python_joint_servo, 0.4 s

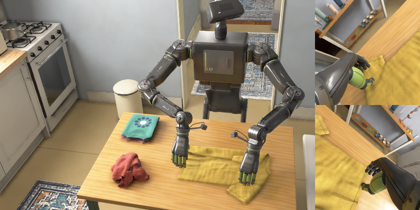R joints 70 27 -86 86 42 -68 67, 574 -93 60, -7 0 -100, 100 0 -7, 35, tips 15 22 124, 21 72 125, 4 72 125, -13 72 122, -28 75 109. L joints 68 36 -78 71 60 -53 28, 630 206 66, -8 -1 -100, -98 21 8, 36, tips 15 -21 124, 21 -72 126, 4 -72 125, -13 -73 121, -28 -74 109. Torso joints 448. Base. Camera 1891 276 1352, -78 -28 -56, -28 95 -9
right.servo_j([1.214, 0.474, -1.505, 1.493, 0.731, -1.180, 1.166])
right.gripper.move(0.035)
right.move_thumb(0.015, 0.022, 0.124)
right.move_index(0.021, 0.072, 0.125)
right.move_middle(0.004, 0.072, 0.125)
right.move_ring(-0.013, 0.072, 0.122)
right.move_little(-0.028, 0.075, 0.109)
left.servo_j([1.190, 0.625, -1.358, 1.233, 1.052, -0.924, 0.483])
left.gripper.move(0.036)
left.move_thumb(0.015, -0.021, 0.124)
left.move_index(0.021, -0.072, 0.126)
left.move_middle(0.004, -0.072, 0.125)
left.move_ring(-0.013, -0.073, 0.121)
left.move_little(-0.028, -0.074, 0.109)
torso.move(0.448)
base.move(0.000, 0.000, 0.000)

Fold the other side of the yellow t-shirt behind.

right.servo_j([1.216, 0.456, -1.502, 1.455, 0.728, -1.165, 1.150])
right.gripper.move(0.036)
right.move_ring(-0.012, 0.071, 0.122)
right.move_little(-0.028, 0.074, 0.109)
left.servo_j([1.189, 0.607, -1.348, 1.178, 1.098, -0.885, 0.377])
left.move_index(0.021, -0.072, 0.125)
left.move_little(-0.028, -0.073, 0.109)
